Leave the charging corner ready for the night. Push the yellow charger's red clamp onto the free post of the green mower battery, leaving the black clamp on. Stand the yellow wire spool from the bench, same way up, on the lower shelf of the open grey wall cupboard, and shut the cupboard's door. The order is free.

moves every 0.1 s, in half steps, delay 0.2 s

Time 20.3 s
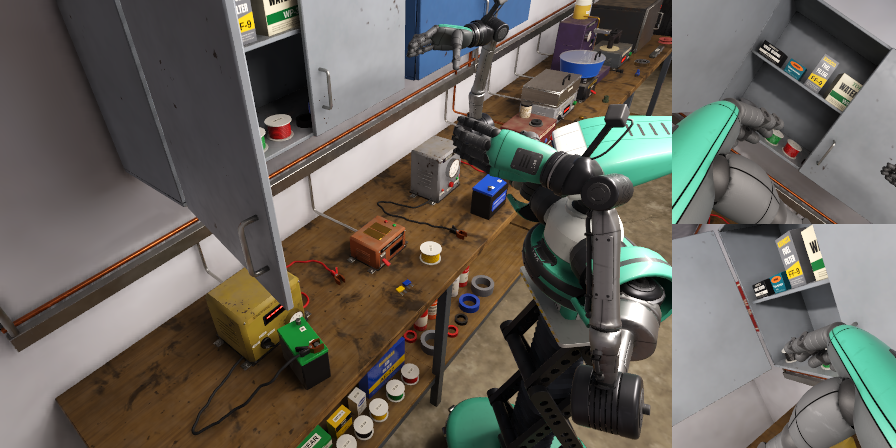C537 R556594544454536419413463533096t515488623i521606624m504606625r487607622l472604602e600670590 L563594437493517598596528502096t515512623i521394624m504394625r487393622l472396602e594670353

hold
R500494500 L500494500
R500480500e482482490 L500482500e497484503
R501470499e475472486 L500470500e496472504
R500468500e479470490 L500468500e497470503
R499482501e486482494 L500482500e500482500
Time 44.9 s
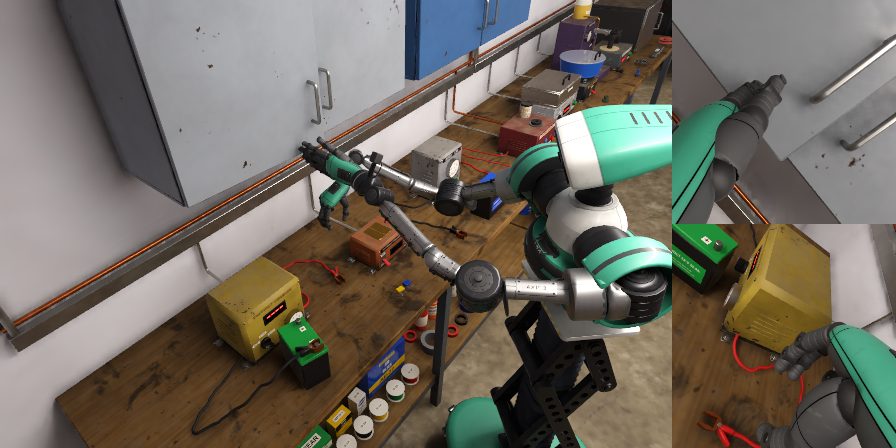C537 R485729559501600500417501444050t515514624i524579626m506579625r490540566l478540560e578711558 L493650544505488599599514497030t556396575i527356597m505346602r483355597l461380589e565680432

L480492503501498501500
hold
L506500486
R499500499 L519502473
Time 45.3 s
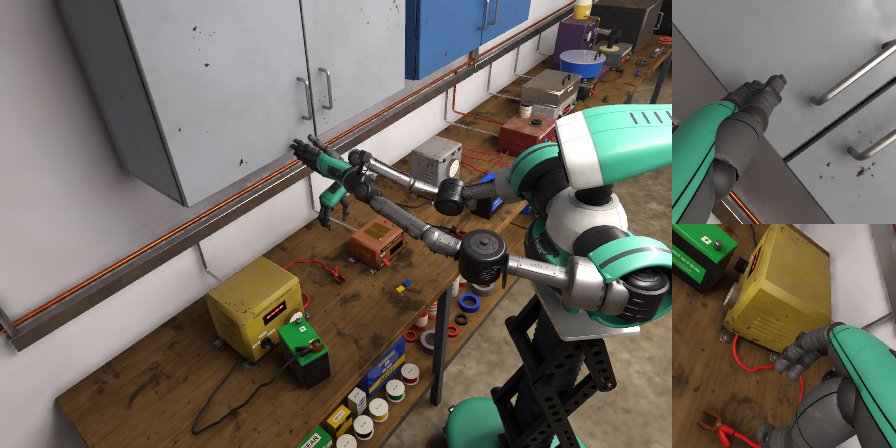C537 R485729559501600500417501444050t515514624i524579626m506579625r490540566l478540560e578711558 L487650549505487599599515497030t556396575i527356597m504347602r483355597l461380589e568672442

L534500452
L548496438500500500500
L554494430
L558496431
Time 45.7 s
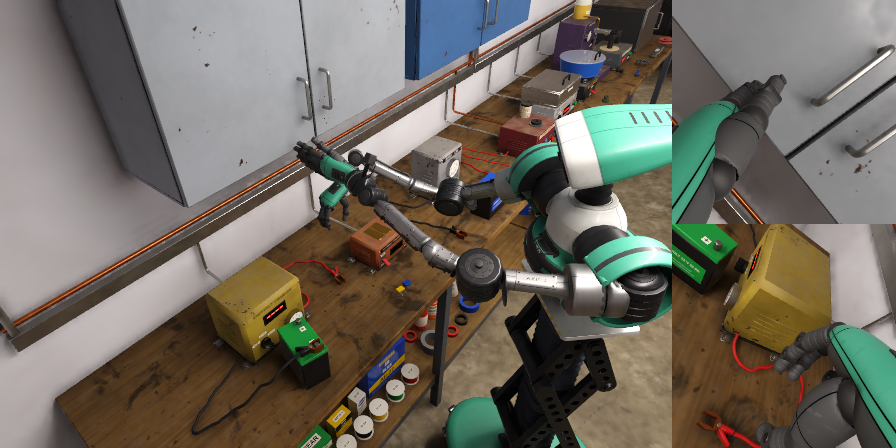C537 R485729559501600500417500444050t515514624i524579626m506579625r490540566l478540560e578711558 L491651544505487599599515497030t556396575i527356597m504347602r483355597l461380589e565680432

L551498441
L541500454
L531502469e510532468
L523502477e509524480
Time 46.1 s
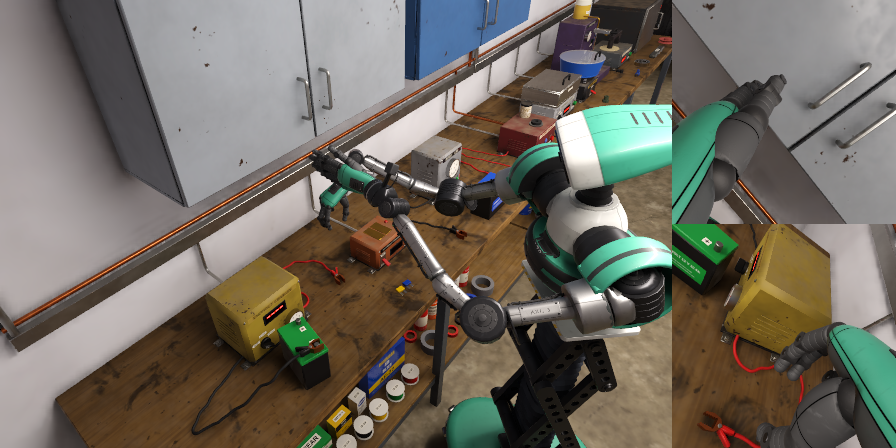C537 R485729559501600500417500444050t515514624i524579626m506579625r490540566l478540560e578711558 L503650529504487599599515498030t556396575i527356597m505347602r483355597l461380589e565695416

L513500487e504510484
Le500498492
hold
L500500500
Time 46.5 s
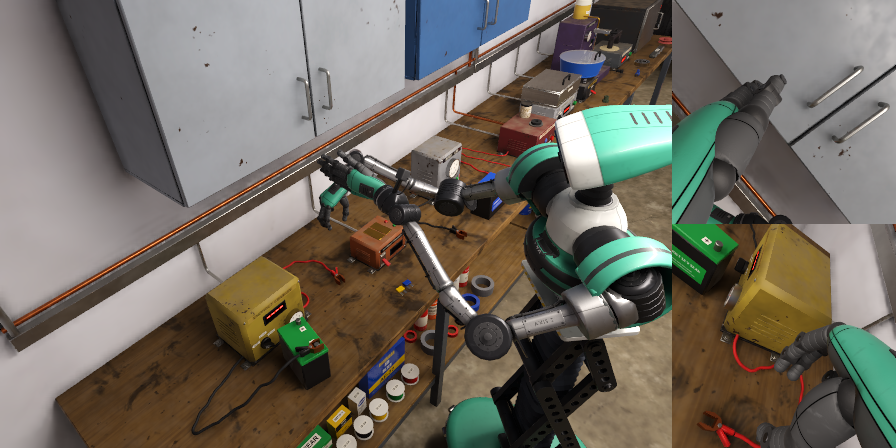C537 R485729559501600500417501444050t515514624i524579626m506579625r490540566l478540560e578711558 L508650524504487599599515498030t556396575i527356597m505347602r483355597l461380589e567700411

hold
hold
R500500500 L500502500
R500508500e499508496 L500508500e500512503
R500518500e499518499 L500518500e501524504
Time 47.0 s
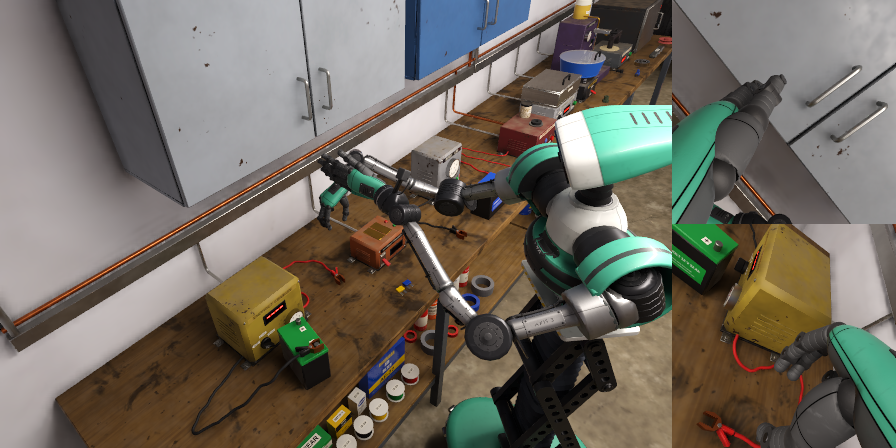C537 R485729559501600500417501444050t515514624i524579626m506579625r490540566l478540560e578711558 L508650524505487599599515497030t556396575i527356597m505347602r483355597l461380589e567700410

R500530500e500530503 L500528500e501538504
R500536500e499538504 L500536500e500546506
R500546500e500546503 L500546500e500554506
R500552500e501548504 L500552500e503558506
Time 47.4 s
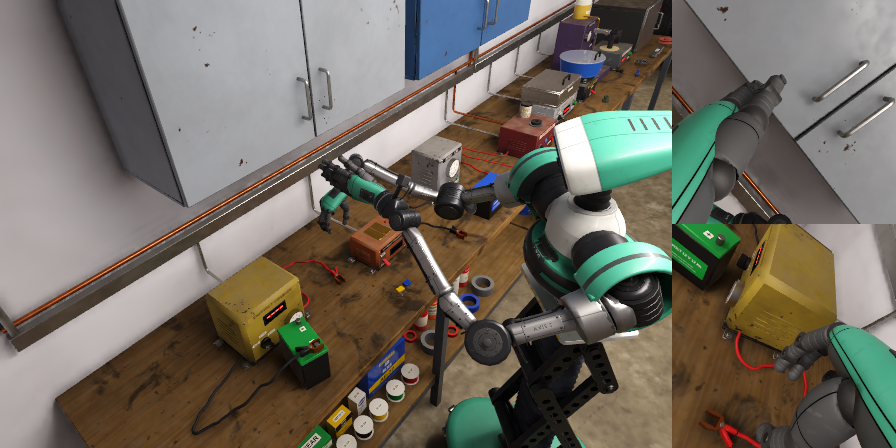C537 R485734559501600500417501444050t515514624i524579626m506579625r490540566l478540560e578715558 L508655523505487599599515497030t556396575i527356597m505347602r483355597l461380589e567705411

R500546500e501546504 L500546500e501552504
R501540499e500542503 L500540500e499546504
R501536499e499540504 L500536500e497542503
R501538501e499540504 L500538500e497544503
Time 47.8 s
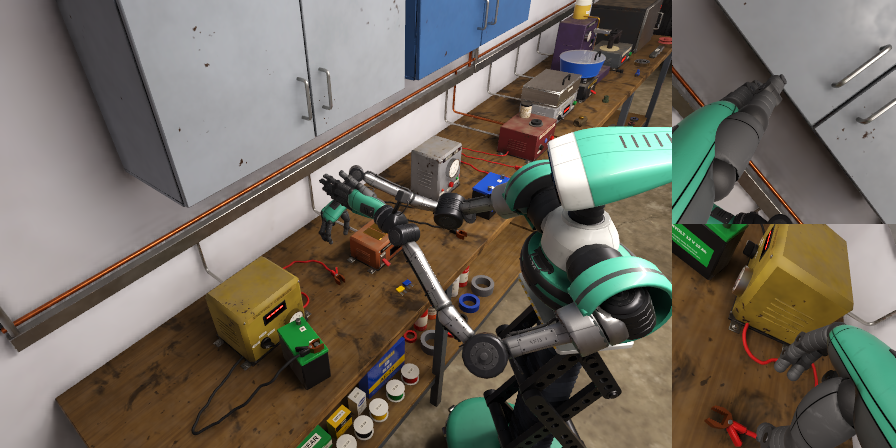C537 R485745559501600500417500444050t515514624i524579626m506579625r490540566l478540560e578725559 L507666524505487599599515497030t556396575i527356597m505347602r483355597l461380589e567717412

R500538500e497542503 L500536500e497544503
R500536500e497542503 L500536500e496544501
R500538500e499542504 L499538499e496546501
R500538500e497542506 L499540499e497548503
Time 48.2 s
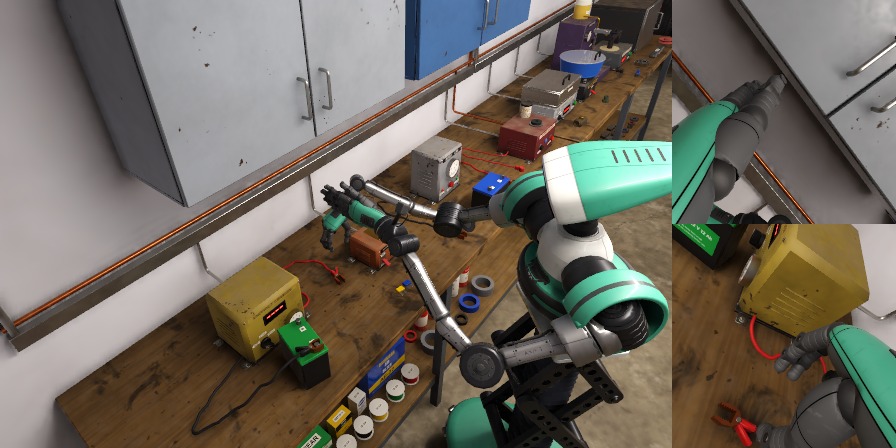C537 R485754559501600500417501444050t515514624i524579626m506579625r490540566l478540560e578735559 L507674524505487599599515497030t556396575i527356597m505347602r483355597l461380589e567727413

R500538500e496542504 L500538500e494546503
R500538500e496544504 L501538501e494548503
R501538499e496544504 L500536500e494548503
R501540499e497544506 L500538500e494548503
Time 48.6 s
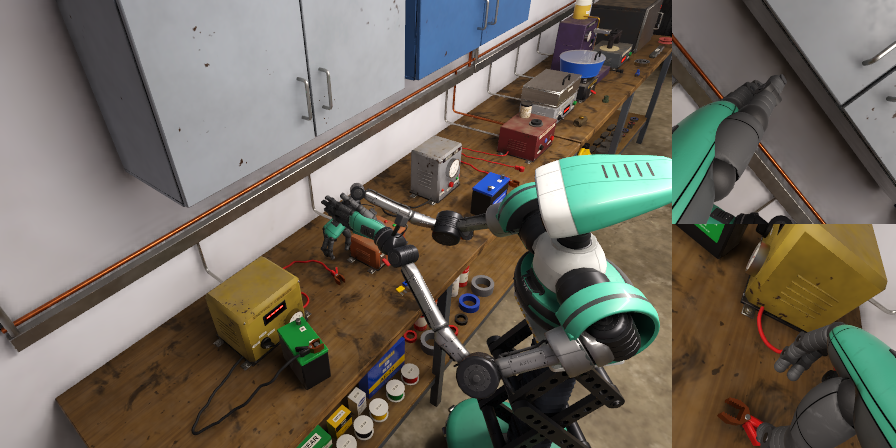C537 R485762559501600500417501444050t515514624i524579626m506579625r490540566l478540560e578744560 L507683524505487599599515497030t556396575i527356597m505347602r483355597l461380589e566737413

R500540500e497544506 L500538500e494548503
R500538500e496544504 L501540499e494550503
R500536500e494542506 L501538499e493548501
R500536500e496542507 L500536500e491548503
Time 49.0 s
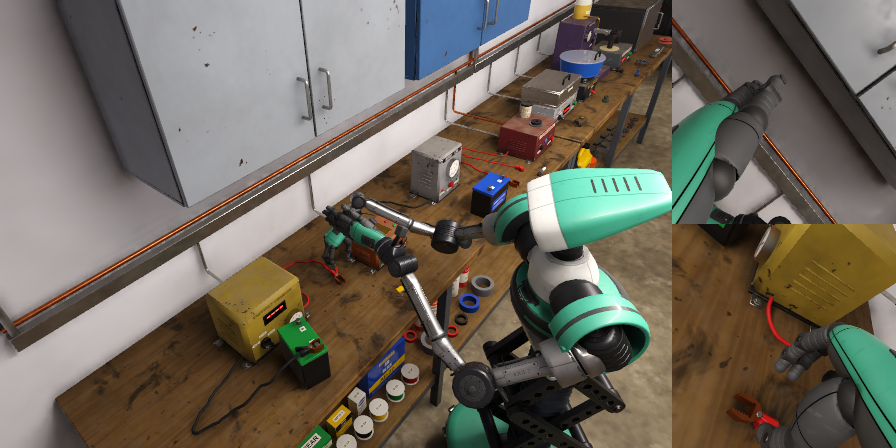C537 R485771559501600500417501444050t515514624i524579626m506579625r490540566l478540560e578754561 L507692524505487599599515497030t556396575i527356597m505347602r483355597l461380589e565747414

R501536501e496544507 L500536500e491548506
R501538501e497546508 L501538501e493550504
R501534499e497544508 L503536500e490548504
R501526499e493542510 L503526500e487544504
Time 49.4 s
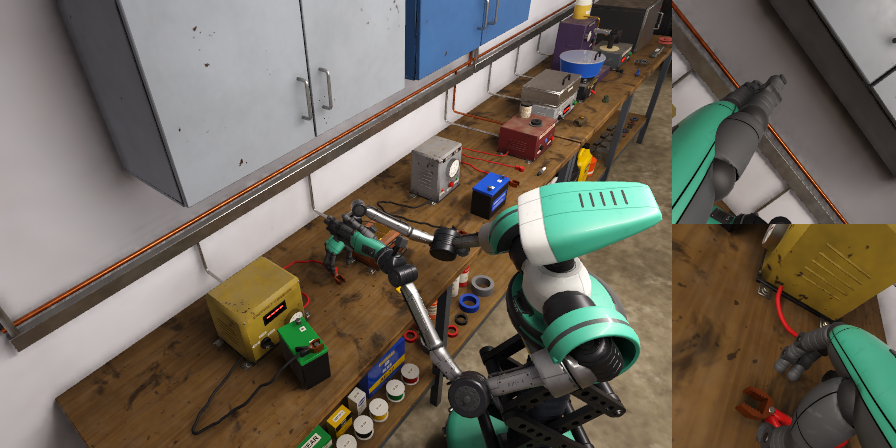C537 R485779559501600500417500444050t515514624i524579626m506579625r490540566l478540560e577764563 L507700524505487599599515497030t556396575i527356597m505347602r483355597l461380589e563758415

R500514500e494528508 L503514500e489530506
R500504500e499510507 L503504500e494514503
Le500502500
L504500499
